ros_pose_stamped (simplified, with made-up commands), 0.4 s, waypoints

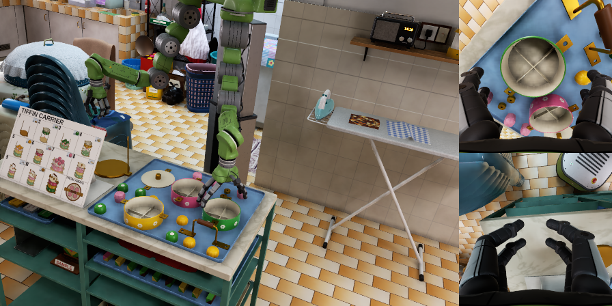R 504 -272 948, 0 0 -100, -48 88 0, 35, tips 18 -26 147, 18 25 146, -18 25 146, -18 -26 146. L 342 582 919, 0 0 -100, 99 -13 0, 126, tips 18 88 138, 18 -88 138, -18 -88 138, -18 88 138. Base. Camera 1133 1562 1761, -56 -69 -46, -81 58 11
right_pose: {position: {x: 0.5045, y: -0.2720, z: 0.9484}, orientation: {x: 0.248, y: -0.969, z: 0.001, w: 0.000}}
right_gripper: {position: 0.0352}
right_thumb: {thumb_x: 0.0184, thumb_y: -0.0257, thumb_z: 0.1468}
right_index: {index_x: 0.0184, index_y: 0.0254, index_z: 0.1464}
right_middle: {middle_x: -0.0184, middle_y: 0.0254, middle_z: 0.1464}
right_ring: {ring_x: -0.0184, ring_y: -0.0255, ring_z: 0.1464}
left_pose: {position: {x: 0.3424, y: 0.5820, z: 0.9188}, orientation: {x: 0.750, y: 0.661, z: 0.001, w: 0.001}}
left_gripper: {position: 0.1261}
left_thumb: {thumb_x: 0.0184, thumb_y: 0.0880, thumb_z: 0.1378}
left_index: {index_x: 0.0184, index_y: -0.0880, index_z: 0.1379}
left_middle: {middle_x: -0.0184, middle_y: -0.0880, middle_z: 0.1379}
left_ring: {ring_x: -0.0184, ring_y: 0.0880, ring_z: 0.1379}
base: {forward: 0.0000, left: 0.0000, turn_left: 0.000}

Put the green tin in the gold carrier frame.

right_pose: {position: {x: 0.5056, y: -0.2733, z: 0.9474}, orientation: {x: 0.248, y: -0.969, z: 0.000, w: 0.000}}
right_gripper: {position: 0.0356}
right_thumb: {thumb_x: 0.0184, thumb_y: -0.0259, thumb_z: 0.1468}
right_index: {index_x: 0.0184, index_y: 0.0258, index_z: 0.1464}
right_middle: {middle_x: -0.0184, middle_y: 0.0258, middle_z: 0.1464}
right_ring: {ring_x: -0.0184, ring_y: -0.0259, ring_z: 0.1465}
left_pose: {position: {x: 0.3393, y: 0.5785, z: 0.8754}, orientation: {x: 0.750, y: 0.661, z: 0.001, w: 0.000}}
left_thumb: {thumb_x: 0.0184, thumb_y: 0.0876, thumb_z: 0.1375}
left_index: {index_x: 0.0184, index_y: -0.0883, index_z: 0.1378}
left_middle: {middle_x: -0.0184, middle_y: -0.0883, middle_z: 0.1378}
left_ring: {ring_x: -0.0184, ring_y: 0.0883, ring_z: 0.1377}
base: {forward: 0.0002, left: -0.0002, turn_left: 0.000}
